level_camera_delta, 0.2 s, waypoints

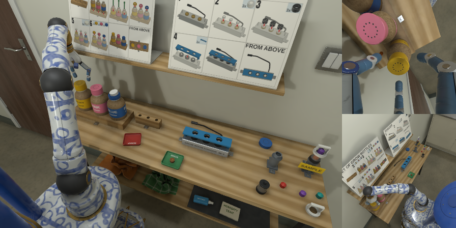R -458 526 856, 1 100 3, -99 2 -12, 81, tips 0 -48 147, 43 25 147, -42 24 147. Base. Camera 747, 0 66 75, 100 0 0

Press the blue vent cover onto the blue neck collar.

R530485475500511500501t500499500i500500500m499500500 B500500500
